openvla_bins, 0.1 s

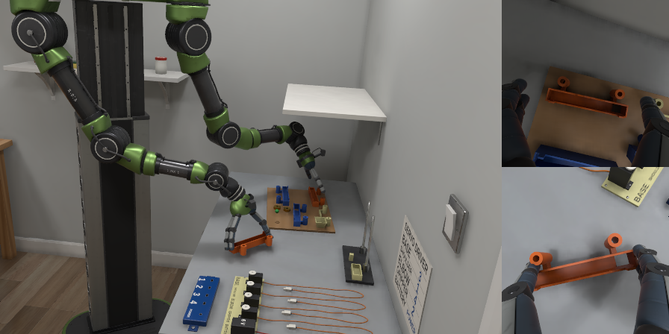R -2 238 1476, 21 98 -8, -85 14 -51, 126, tips 0 -77 144, 12 75 146, -12 79 144. L 279 69 1914, 42 84 35, 13 32 -94, 126, tips 0 88 138, 12 -87 138, -12 -87 138. Base. Camera 1556, 5 -94 -33

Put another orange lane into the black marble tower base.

128 128 128 128 128 128 248 128 128 128 128 128 128 128 128 128 128 128 128 128 128 128 255 128 128 128 128 128 128 128 128 128 128 128 128
